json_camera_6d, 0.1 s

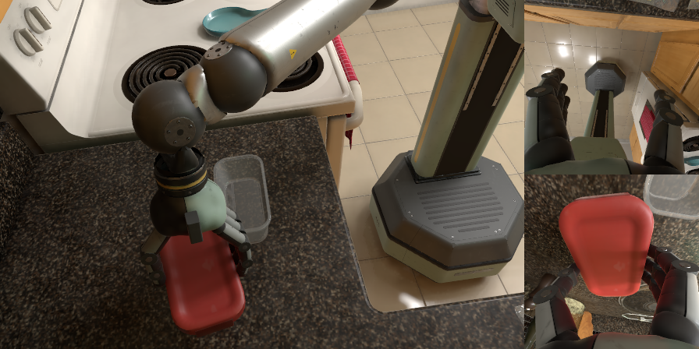R -87 127 565, 4 80 59, 95 -22 22, 92, tips 0 -57 145, 23 53 147, 0 53 147, -23 53 147. L 642 -91 530, 9 61 78, -99 14 0, 126, tips 0 76 145, 23 -74 147, 0 -74 147, -23 -74 147. Camera 615, -9 -62 -78
{"right": {"position": [-0.087, 0.127, 0.565], "rotation": [-0.307, -0.556, 0.772, 0.951, -0.216, 0.223], "gripper": 0.092, "thumb": [0.000, -0.057, 0.145], "index": [0.023, 0.053, 0.147], "middle": [0.000, 0.053, 0.147], "ring": [-0.023, 0.053, 0.147]}, "left": {"position": [0.642, -0.091, 0.530], "rotation": [0.112, 0.776, -0.620, -0.990, 0.143, 0.000], "gripper": 0.126, "thumb": [0.000, 0.076, 0.145], "index": [0.023, -0.074, 0.147], "middle": [0.000, -0.074, 0.147], "ring": [-0.023, -0.074, 0.147]}}

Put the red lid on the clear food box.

{"right": {"position": [-0.085, 0.090, 0.578], "rotation": [-0.247, -0.583, 0.774, 0.968, -0.190, 0.165], "gripper": 0.077, "thumb": [0.000, -0.032, 0.145], "index": [0.023, 0.039, 0.147], "middle": [0.000, 0.039, 0.147], "ring": [-0.023, 0.039, 0.147]}, "left": {"position": [0.642, -0.092, 0.530], "rotation": [0.112, 0.775, -0.621, -0.990, 0.142, -0.001], "gripper": 0.126, "thumb": [0.000, 0.076, 0.145], "index": [0.023, -0.074, 0.147], "middle": [0.000, -0.074, 0.147], "ring": [-0.023, -0.074, 0.147]}}
